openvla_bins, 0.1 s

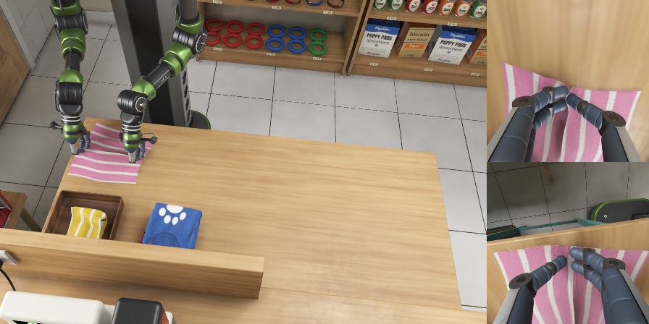R -587 -51 1622, -2 53 85, 15 -84 52, 4, tips 0 -10 144, 12 11 146, -12 12 146. L -382 -20 1611, -3 53 85, -15 84 -53, 0, tips 0 7 142, 12 -8 144, -12 -8 144. Base. Camera 1356, 4 -56 -83

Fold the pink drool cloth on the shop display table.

128 128 128 128 128 128 0 128 131 126 128 125 127 128 125 127 128 128 128 128 128 128 0 128 127 127 128 129 128 128 129 127 128 128 128
